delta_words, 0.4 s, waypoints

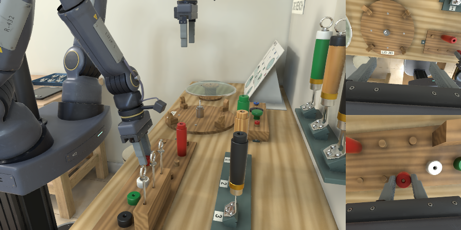R -88 381 653, 20 98 -6, -27 0 -96, 32. L 50 101 957, 0 100 0, -27 0 -96, 110. Base. Camera 421, -1 37 93, 100 3 0

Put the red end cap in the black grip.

R right 19 up 108 near 20 tipaway 0 close 31 L left 1 tipaway 0 B500500500
